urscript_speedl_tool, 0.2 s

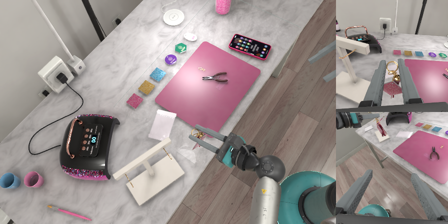R 400 746 476, -78 54 -32, -16 32 93, 80. L 20 772 290, -76 33 56, 55 -14 82, 24. Camera 988, -7 90 42, 100 8 0

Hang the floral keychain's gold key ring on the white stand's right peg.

speedl(in_tool([0.000, 0.000, 0.000, 0.00, 0.00, 0.00]), a=5) # right
rq_move(0) # right
speedl(in_tool([0.040, -0.096, -0.057, -0.31, 0.46, 0.19]), a=5) # left
rq_move(187) # left
